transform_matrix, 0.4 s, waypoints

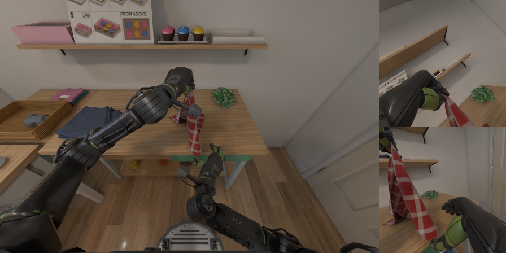R 397 -59 962, 78 24 -58, 50 -80 34, 78, tips 15 0 124, 21 94 126, 4 93 125, -13 93 122, -28 93 108. L 539 -3 1192, 69 -28 -67, -62 26 -74, 0, tips 13 -43 123, 22 -48 125, 5 -49 126, -12 -47 122, -28 -49 109. Base. Head 0 46. Camera 103 0 1430, 70 0 -72, 0 -100 0
right matrix: 0.377 0.496 0.782 0.397 0.556 -0.797 0.238 -0.059 0.741 0.345 -0.577 0.962; gripper: 0.078; thumb: 0.015 0.000 0.124; index: 0.021 0.094 0.126; middle: 0.004 0.093 0.125; ring: -0.013 0.093 0.122; little: -0.028 0.093 0.108
left matrix: -0.384 -0.616 0.687 0.539 -0.923 0.261 -0.282 -0.003 -0.006 -0.743 -0.669 1.192; gripper: 0.000; thumb: 0.013 -0.043 0.123; index: 0.022 -0.048 0.125; middle: 0.005 -0.049 0.126; ring: -0.012 -0.047 0.122; little: -0.028 -0.049 0.109
base: 0.000 0.000 0.000
head: 0.001 0.799

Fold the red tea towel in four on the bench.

right matrix: 0.377 0.497 0.782 0.397 0.556 -0.797 0.238 -0.059 0.741 0.345 -0.577 0.962; index: 0.021 0.094 0.125; ring: -0.013 0.094 0.122; little: -0.028 0.095 0.107
left matrix: -0.384 -0.616 0.688 0.562 -0.923 0.260 -0.282 -0.002 -0.005 -0.743 -0.669 1.193; thumb: 0.020 -0.073 0.107; index: 0.018 -0.030 0.116; middle: 0.005 -0.037 0.120; ring: -0.012 -0.048 0.122
base: -0.023 0.000 -0.001
